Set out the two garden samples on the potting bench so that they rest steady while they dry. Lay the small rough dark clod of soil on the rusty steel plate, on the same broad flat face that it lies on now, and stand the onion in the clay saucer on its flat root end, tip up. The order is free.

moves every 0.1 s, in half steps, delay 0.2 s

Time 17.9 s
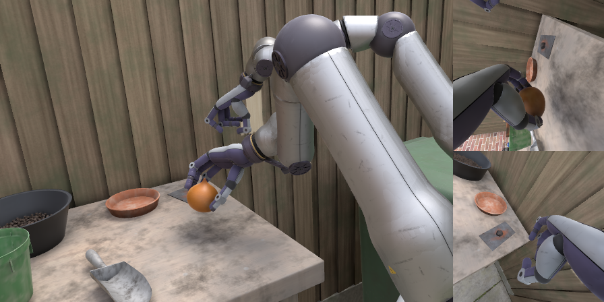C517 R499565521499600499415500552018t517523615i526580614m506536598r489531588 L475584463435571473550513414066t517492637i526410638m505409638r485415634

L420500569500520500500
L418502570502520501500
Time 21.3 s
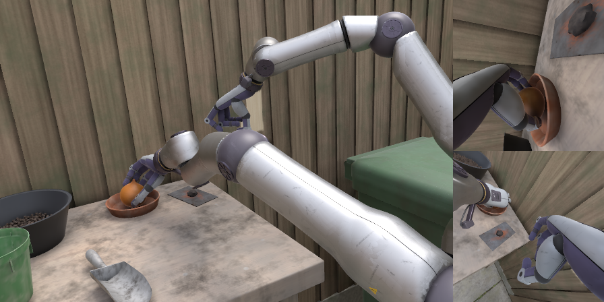C517 R499565521499600499415500552018t517523615i526580614m505536598r489531588 L427597504429571494522514403066t516492636i526411638m506409638r485415634

hold
hold
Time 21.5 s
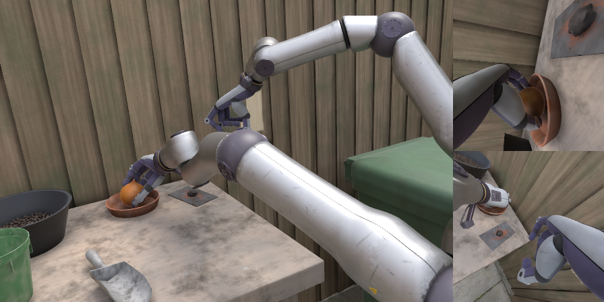C517 R499565521499600499415500552018t517523615i526580614m505536598r489531588 L427597505429571494522514403066t516492637i526411638m505409638r485415634

Lt501489500i500507500m500505499
Lt500496500i500503500m500502500
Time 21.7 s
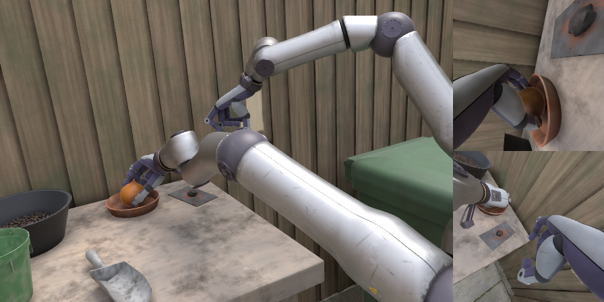C517 R499565521499600499415500552018t517523615i526580614m506536598r489531588 L427597505429571494522514403066t516492637i526411638m506409638r485415634

Lt500501500i500499500m500499500
Lt500501500i500499500r500498500
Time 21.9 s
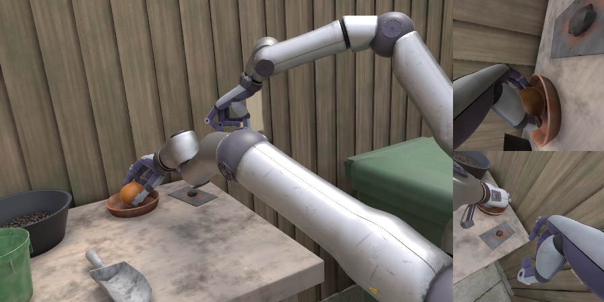C517 R499565521499600499415500552018t517523615i526580614m506536598r489531588 L427597505429571494522514403066t517492637i526410638m506409638r485415634

Lt500501500i500498500m500498500r500497500
Lt500502500i500498500m500497500r500496500
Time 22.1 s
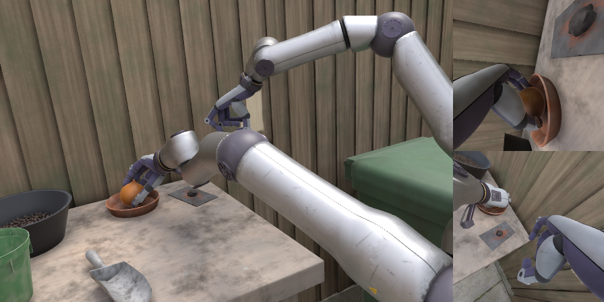C517 R499565521499600499415500552018t517523615i526580614m505536598r489531588 L427597505429571494522514403069t516494637i526409638m505408638r485415634

Lt500505500i501494500m500494500r499494500
Lt500509500i501488500m500489500r499484500
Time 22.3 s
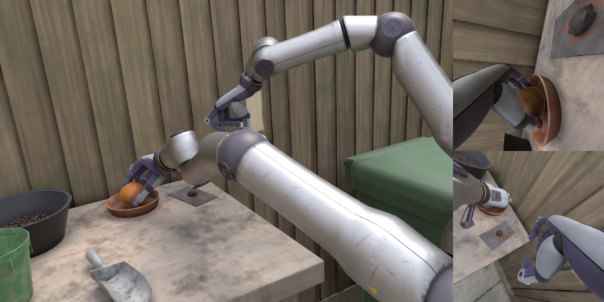C517 R499565521499600499415500552018t517523615i526580614m505536598r489531588 L427597505429571494522514403070t516494637i526408638m505407638r485413634

Li501488500m500490500r498483500
Lt500504500
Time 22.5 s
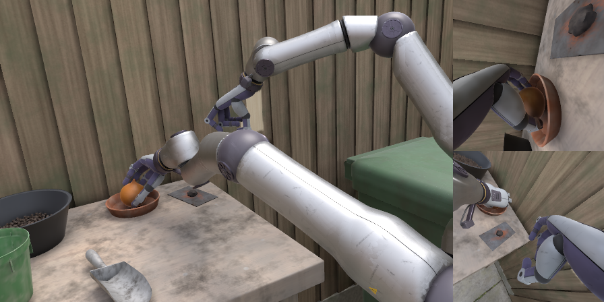C517 R499565521499600499415500552018t517523615i526580614m506536598r489531588 L427597504429571494522514403081t516499637i527403638m506401638r484406634

hold
hold
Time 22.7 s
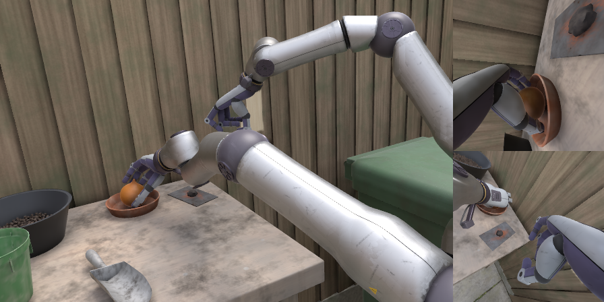C517 R499565521499600499415500552018t517523615i526580614m506536598r489531588 L427597505429571494522514403090t516503637i527396638m506396638r484397634

L500498500
L500486500
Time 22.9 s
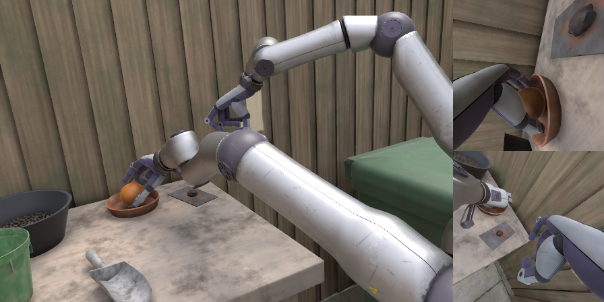C517 R499565521499600499415500552018t517523615i526580614m506536598r489531588 L427597505429571494522514403092t516503637i527395638m505395638r483394634

L500468500
L503444497
